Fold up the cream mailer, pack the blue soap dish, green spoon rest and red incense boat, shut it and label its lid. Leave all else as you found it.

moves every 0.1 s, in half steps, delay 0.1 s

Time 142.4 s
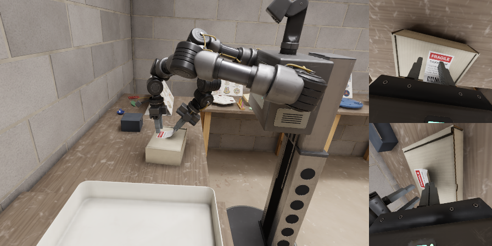C524 R496616490443582507581557490000e517515522 L478616486511599498513500599040e506526440

L510538518
R500502500 L504530507
L500520503
L500512500
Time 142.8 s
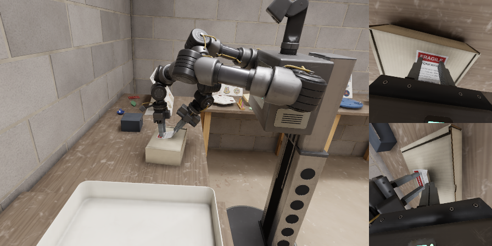C524 R496617490443582507581558490000e517516521 L480624491510599498513500599040e507532445

hold
hold
R500498500499500499512
R503496500
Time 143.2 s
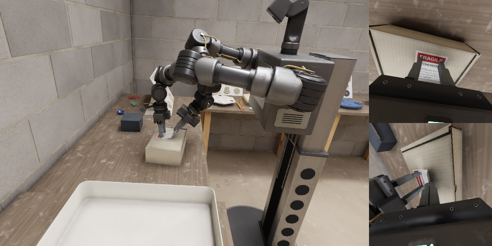C524 R496617490443582508581558490000e517516521 L480624491510600499513500599040e507532445

R517490501
R532482506500500497500
R538466525499500493500
R537454550498500489540
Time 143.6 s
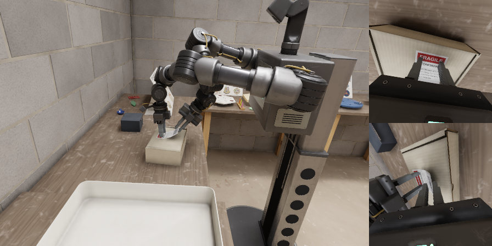C524 R499615490443582507581557490012e518514521 L480624491510600499513500599040e507532445

R528448572498500486540
R517450582498500483534
R507452585498500483500e522448631
R503452587498500483500 L500508500
